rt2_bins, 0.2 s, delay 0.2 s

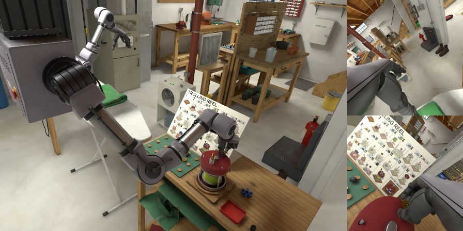R 554 -464 158, -1 -1 -100, 97 23 -2, 23, tips 15 28 124, 22 66 125, 5 65 125, -11 41 60, -27 39 54. L 592 424 415, 0 0 -100, -100 0 0, 96, tips 15 12 123, 26 -105 124, 5 -106 125, -16 -106 122, -40 -102 103. Base. Camera -188 -869 805, 61 61 -51, 73 -68 7

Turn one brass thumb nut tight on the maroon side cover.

0 128 127 128 127 129 210 193 128 129 128 128 128 128 128 128 128 128 128 130 128 128 129 128 128 128 128 128 128 0 128 128 128 128 128 128 128 128 128 128 128 128 128 128 128 128 128 128
